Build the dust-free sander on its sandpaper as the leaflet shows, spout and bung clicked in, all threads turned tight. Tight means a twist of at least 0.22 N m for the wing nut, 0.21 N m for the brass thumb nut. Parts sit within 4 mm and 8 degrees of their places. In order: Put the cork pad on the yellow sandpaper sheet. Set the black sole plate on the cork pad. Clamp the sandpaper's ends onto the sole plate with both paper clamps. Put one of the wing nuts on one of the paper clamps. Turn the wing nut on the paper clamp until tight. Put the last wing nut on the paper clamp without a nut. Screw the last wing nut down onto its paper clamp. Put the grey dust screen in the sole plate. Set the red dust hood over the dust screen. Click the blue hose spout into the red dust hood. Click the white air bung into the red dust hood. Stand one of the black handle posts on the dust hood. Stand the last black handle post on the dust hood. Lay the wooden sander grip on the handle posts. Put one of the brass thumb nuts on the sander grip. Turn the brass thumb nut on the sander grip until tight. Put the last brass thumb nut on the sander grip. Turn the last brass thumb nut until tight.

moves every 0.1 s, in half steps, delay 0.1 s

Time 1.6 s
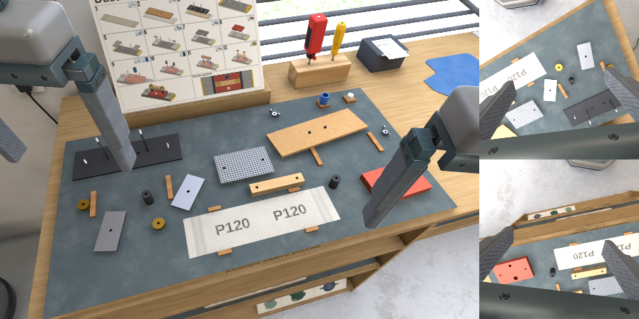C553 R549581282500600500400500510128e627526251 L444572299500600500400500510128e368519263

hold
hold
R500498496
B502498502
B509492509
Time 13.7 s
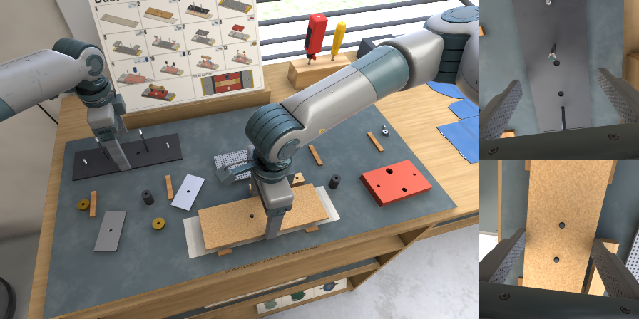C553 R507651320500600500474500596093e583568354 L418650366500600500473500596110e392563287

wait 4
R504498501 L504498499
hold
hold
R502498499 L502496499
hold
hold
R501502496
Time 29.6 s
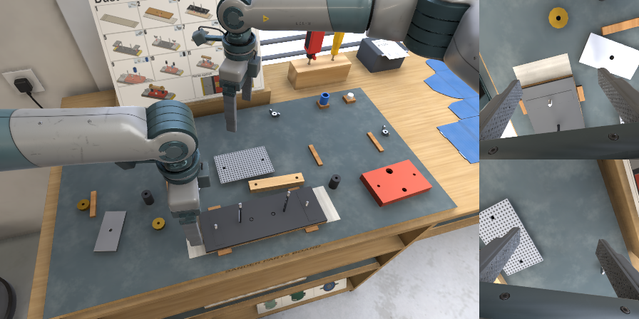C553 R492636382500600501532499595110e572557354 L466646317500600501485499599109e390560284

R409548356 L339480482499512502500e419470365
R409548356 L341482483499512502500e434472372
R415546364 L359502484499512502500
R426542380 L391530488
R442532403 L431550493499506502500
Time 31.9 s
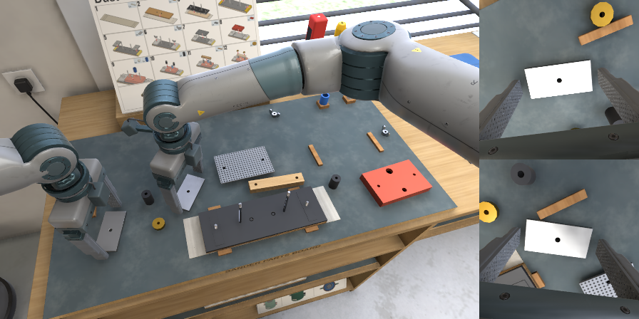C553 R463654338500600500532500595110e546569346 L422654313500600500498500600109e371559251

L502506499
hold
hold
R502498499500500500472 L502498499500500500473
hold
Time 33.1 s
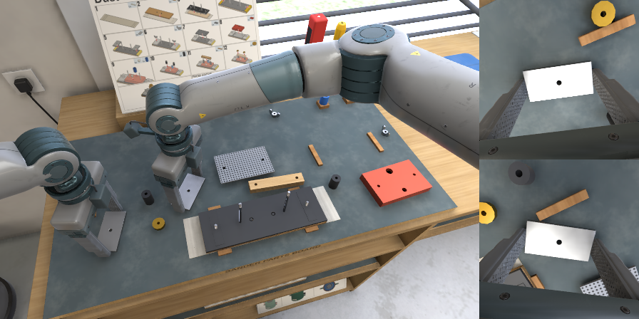C553 R463656338500600500532500595094e546571345 L422656313500600500499500600094e371560251

R505404497 L502496499
R515378498 L502484499
R533370495500496500500 L507470498500498500500
R574392487500488500500 L525452490502494501500
R617424481499480498500 L554442478500488500500
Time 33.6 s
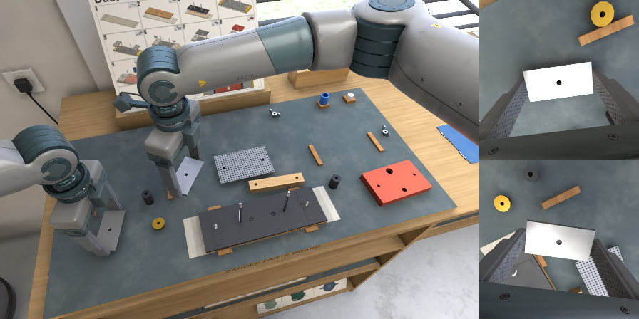C553 R465636338499600500531500595094e549559348 L422654313500600500499500600094e371559251

R654460476499476498500 L593444464499478502500e511480536
R671484475499474498500 L627452452499472502500
R678498473499472498500 L646466445499468504500
R680504473497470497500 L645484443498466501500
R680504471497470497500 L615520453498472501500
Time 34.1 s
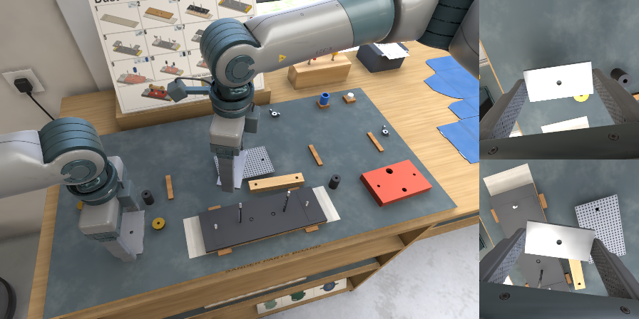C553 R494626334499600501515499599094e577552355 L442644306499600501483499599094e374557259

R678506471497470495500 L580554466498480499500
R678506471499472496500e665496482 L545564479
R676508470499472496500 L522554489
R670520472499472498500 L507530496
R657538473499474498500
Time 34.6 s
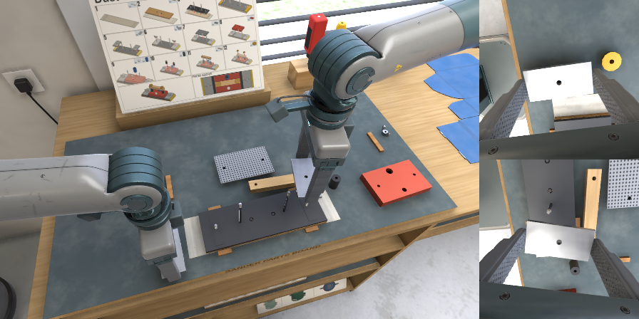C553 R532627329500600501493499600094e612552353 L458652299498600499470500595094e382566272

R629566478499480498500 L501502498
R596588483499484498500e593550455
R561602488
R535602493501494498500
R516584496
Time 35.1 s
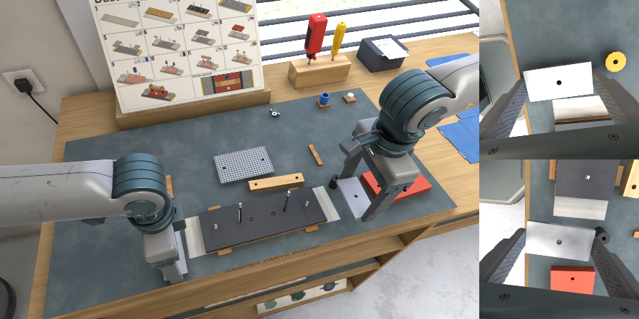C553 R557642325501600500479500598094e638561343 L459654299498600500470500595094e382567272

R507560498
R501532498
hold
hold
hold
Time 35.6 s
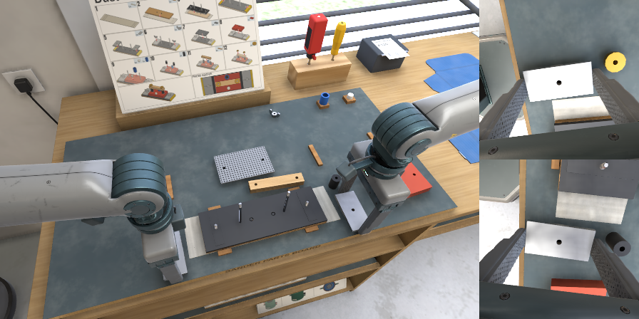C553 R559654324502600500478500597094e639569341 L458654299498600500470500595094e382567272

R501498498
hold
hold
hold
R499498498 L499498498
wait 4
R499502496
R498504493
R496508493
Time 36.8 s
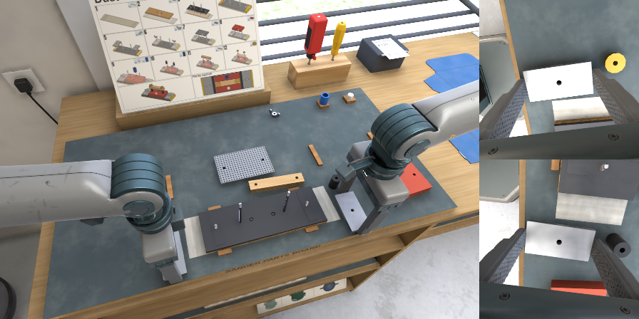C553 R559654324502600500478500597094e639569341 L458654299498600500470500595094e382567272

R496506493
R495504495
R495502495
R493500496
R493500496 L501500498
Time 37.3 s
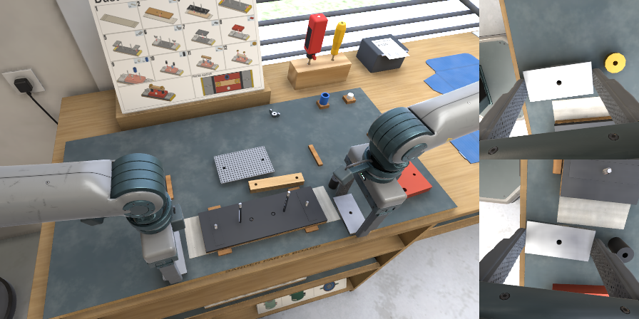C553 R558656323502600500477500597094e638570341 L458654299498600500470500595094e382567272

R493500496502502501500
hold
R495498496498502501500
R495496496494500500500
R497494497490500499500
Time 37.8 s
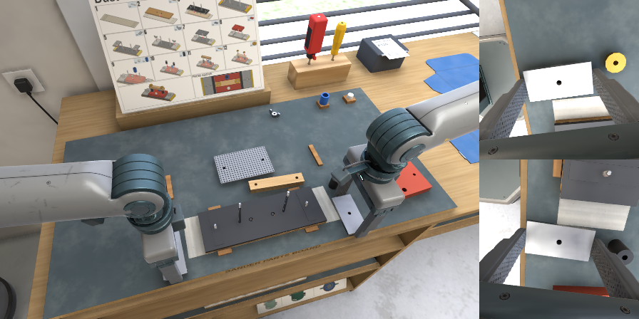C553 R557656323502600500478501598094e636571342 L458654299498600500470500595094e382567272

R496492499488500497500
R496492499488500497500
R496492499488500497500
R496492499492496500500
R496494501496492501500e495490505
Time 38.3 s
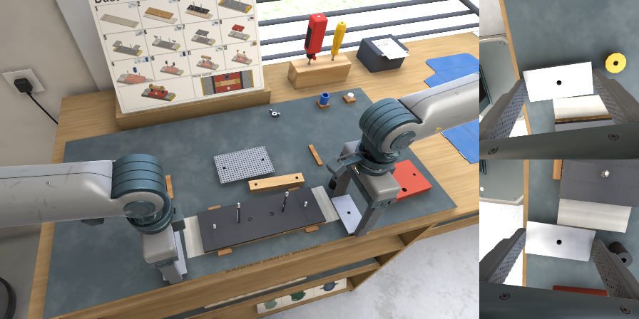C553 R557655323504600491478509597094e635569343 L458654299498600500470500595094e382567272

R498496501499490502500
R498498499502490501500
R497498497508494502500
R495496496513498504500
R493492494515502504500
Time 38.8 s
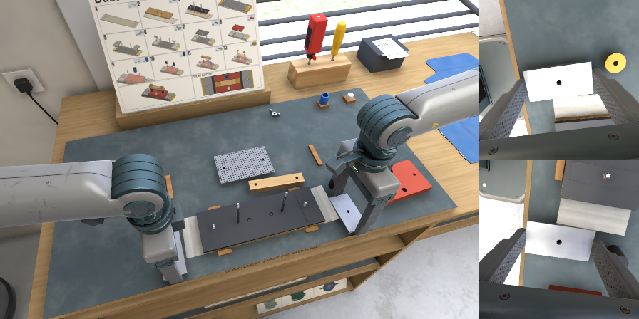C553 R556654323504600491472510596094e635568343 L458654299498600500470500595094e382567272

R493490494515502506500
R491488493
R491486493
R490484493502500501500
R487484494
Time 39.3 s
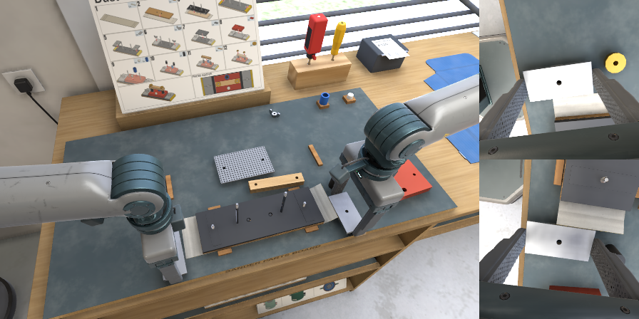C553 R555653323501600500474500596094e634569344 L458654299498600500470500595094e382567272

R483484493
R481484493
R483488493499500502500
R485492494499500504500
hold
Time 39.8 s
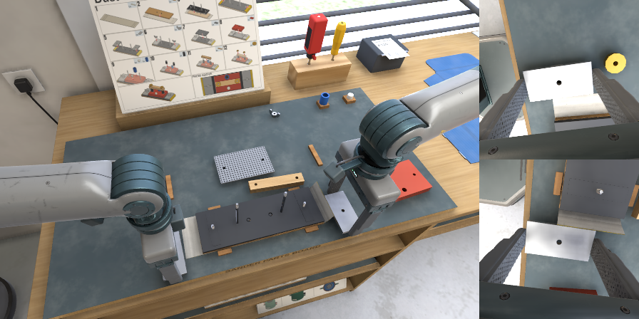C553 R551650322501600501474500596094e630568345 L458654299498600500470500595094e382567272

hold
hold
hold
L498496501
L495496503500502500500
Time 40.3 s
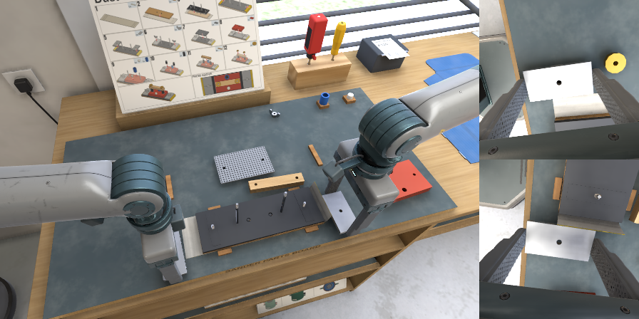C553 R550649321500600500474500596094e630568345 L458654299498600500470500595094e382567272

L497500503
L500504500
L502506499
L504506499
L506504500
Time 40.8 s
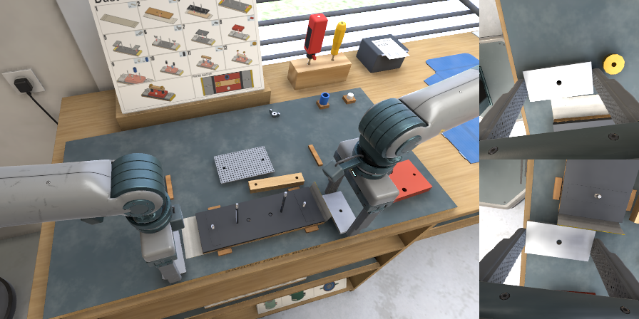C553 R550649321500600500474500596094e630568345 L458655299498600499471500596094e382567272

L506500500
L508498500
L508498500
hold
hold
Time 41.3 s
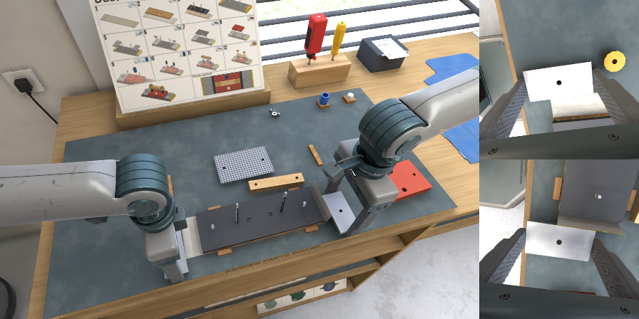C553 R550649321500600500474500596094e630568345 L459656300498600499471500596094e382568273

L504498501497500497500
L504494501495500496500
L506494502492500498500
L506492502490500497500
L506492500490500497500e505486512
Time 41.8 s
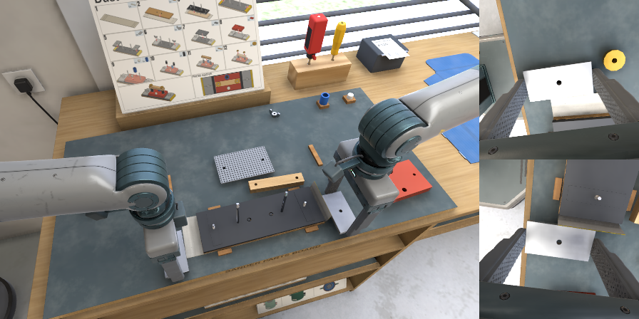C553 R550649321500600500474500596094e630568345 L459655300499600496471504596094e383567273

L504492501491500495500
L504494501495502496500
R501498498 L504496501496506499500
L504496501500508500500
L504496501502508501500
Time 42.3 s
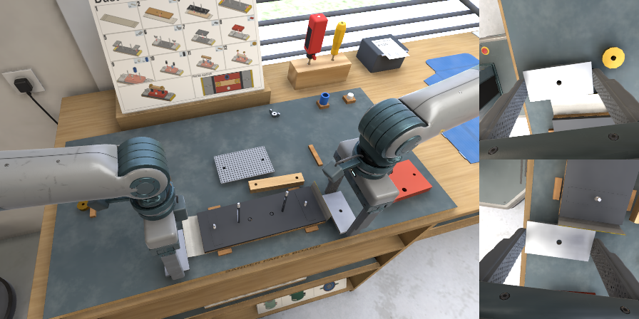C553 R550649321500600500474500596094e630568345 L460654300501600490473510596094e384565275

L504496499506504500500
L506494500512502501500
L507492498514500502500
L509490498513498504500
L511488499
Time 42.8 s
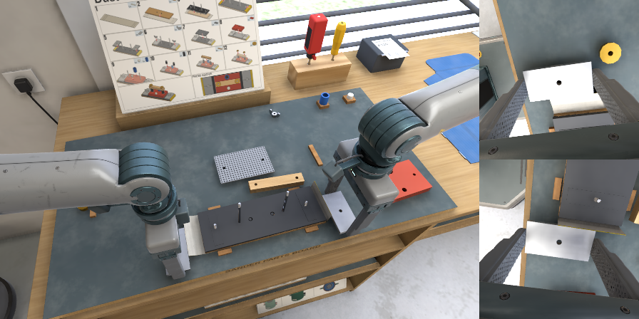C553 R550649321500600500474500596094e630568345 L460654301499600497475503597094e384565275

L513486499
L512484501
L514484502
L518484503
L522484504
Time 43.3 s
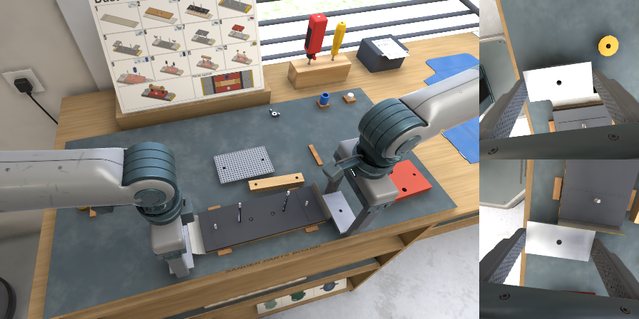C553 R550649321500600500474500596094e630568345 L463651301498600499474500597094e385565277

L526486505501500498500
L528488506501500496500
L522492504
hold
hold
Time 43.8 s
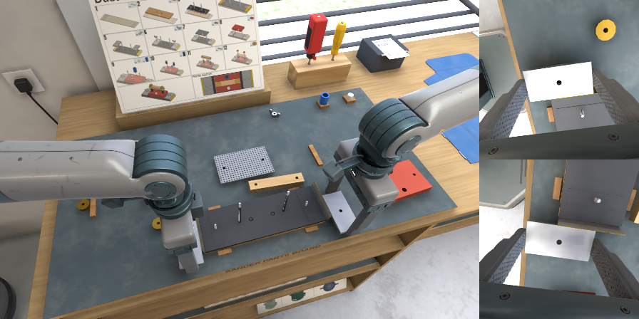C553 R550649321500600500474500596094e630568345 L468649303500600500474500597094e388564281

hold
hold
hold
R486494515500498500500 L506498514502500501500
R468492533 L512498530
R456494546e460486518 L517498544
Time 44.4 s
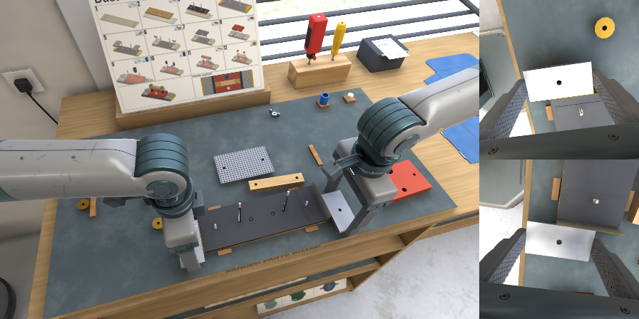C553 R549649323500600500473500596094e630568346 L468649304500600500474500597094e388564281

R456498548500498500500 L517500544
R462502531 L519502534
R472504513 L520504518
R482506499 L515506506
R491506495 L508508500
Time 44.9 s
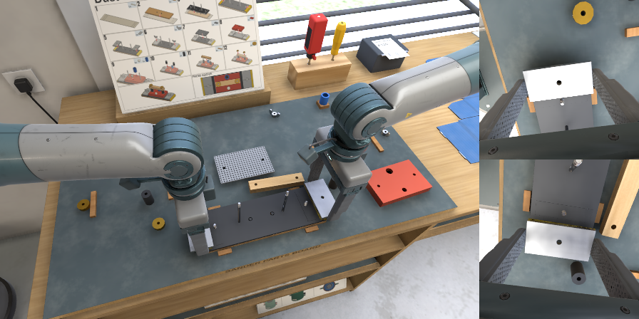C553 R541650330500600500472501596094e623566349 L472649311500600500474500597094e392565287

R495506496 L504508499
R497506497499500502500 L502506499501500496500
R499502498496500515500 L502500499505500483500
R499496498491502531500 L502494499509500467500e445506429
R499490498488502544500 L501490498512500458500
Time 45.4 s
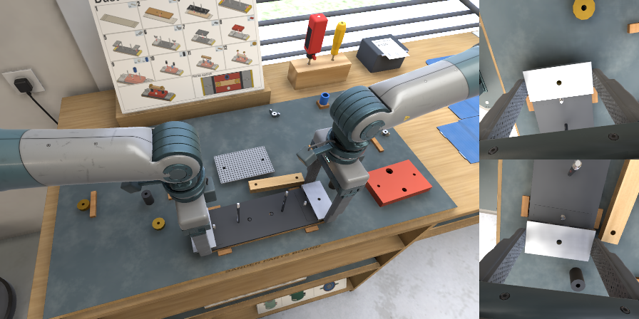C553 R540651330495600498472501596094e623568349 L473651312505600501474500597094e392567286

R499488496487500548500 L503488497513500452500
R501488498488500551500 L503488497514500450500
R500488500489500547500 L501488498513500452500
R500490500493500533500 L498490499511498468500
R500494500495500517500
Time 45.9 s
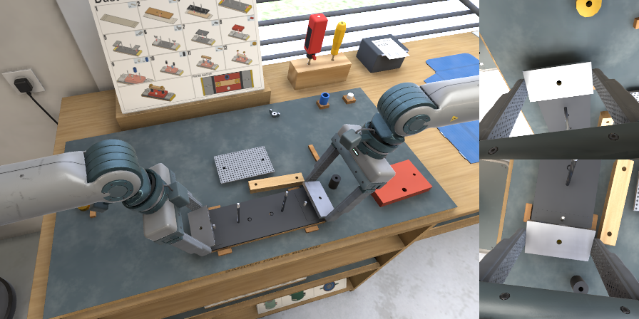C553 R540649329462592489472500596094e647571336 L473649311538592510474500597094e377569263

L500496500
L502498501501500498500
hold
L501498498
hold
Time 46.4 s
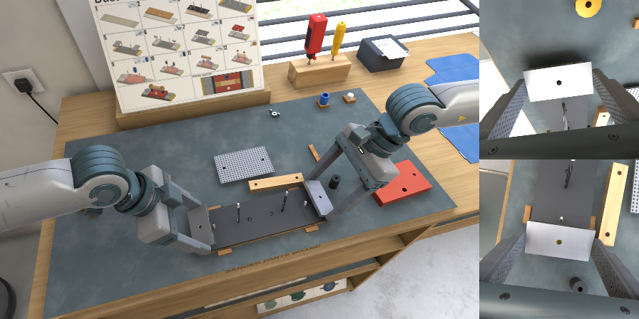C553 R540649330458590488472500596094e651572333 L473649312543590512473499596094e375570258

hold
R493496496499500504500 L507498498501500496500
R483496493498502508500 L512496501502500492500
R477496492497502512500e496504501 L516496502503500490500
R476496489497502512500 L518494503503500490500
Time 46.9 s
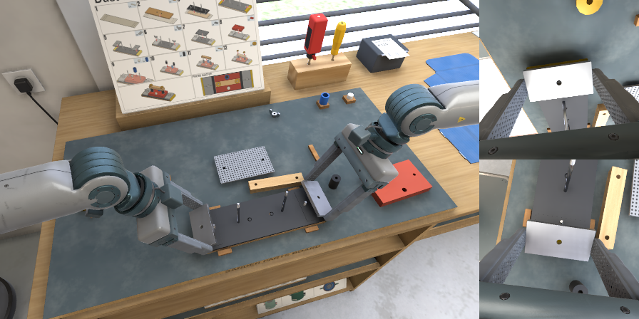C553 R538648329456589487473500596094e651572332 L474648312545588513474500596094e375571258

R475496491 L520494503502500492500
R477494492 L520494503
R483494493 L518496503
R489494495 L514496502
R491494495 L511494499
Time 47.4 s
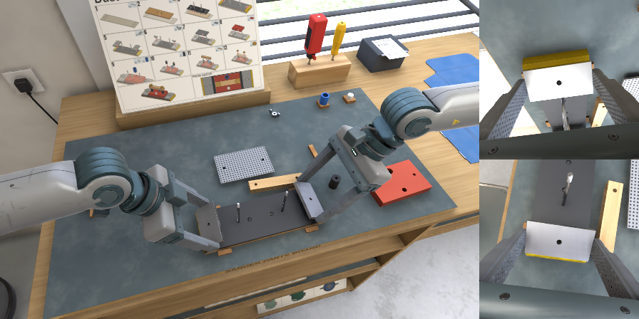C553 R533648328452587486473500596094e649573334 L478648313548587513474500596094e376572258

R493494496502500499500 L509494498499500502500
R495498495503500488500 L507498498497500512500
R497502495506500479500 L504502499494500523500
R499506498509500467500 L504506499491500533500
R498506499511500460500 L502506501489500539500
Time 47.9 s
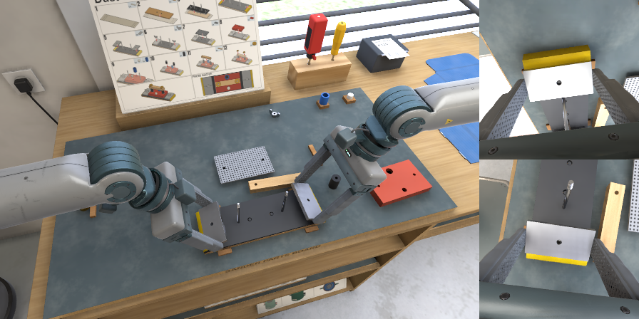C553 R532648327459590488473500596094e645573337 L480648313541590511474500596094e378572263

R498504499511500460500 L502504501491500541500
R500502500512500464500 L500502500492500537500e558476591
R501500498509500475500 L501500498495500526500
hold
R501498498
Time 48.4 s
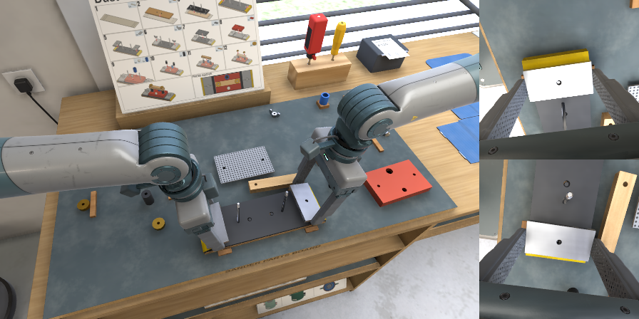C553 R532649327482598495473500596094e627570347 L480649313518598506474499596094e389568282

hold
R501498498
hold
hold
hold
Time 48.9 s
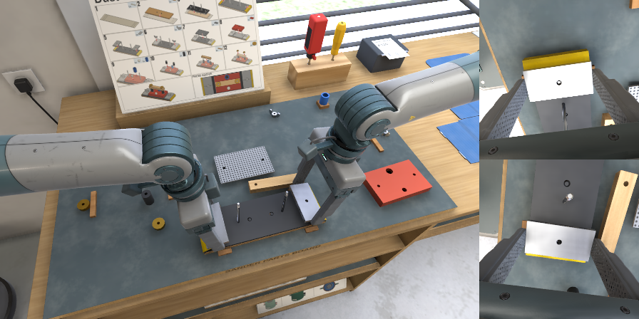C553 R532649327483598495473500596094e625570347 L480649313517598505474499596094e390567283

R501500498503500490500e470488512 L501502498497500510500
R501504498505500481500 L501504498495500519500
R499506498507500473500 L502506499493500527500
R499506498507500473500 L502506499493500527500
R501504498 L502506499495500519500
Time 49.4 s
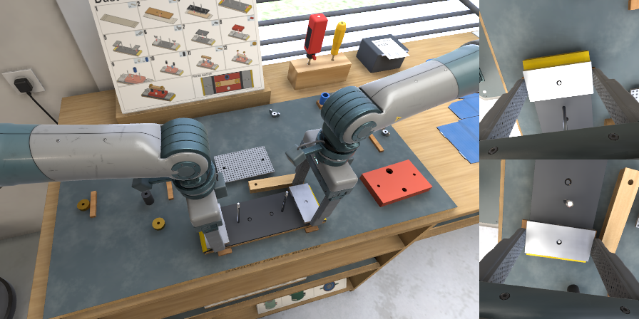C553 R532650327494600498473500596094e618568350 L480650313506600502474500596094e394566289

R501506498 L501506498
R501506496 L501506496
R501508496 L501506496
L501504498
hold
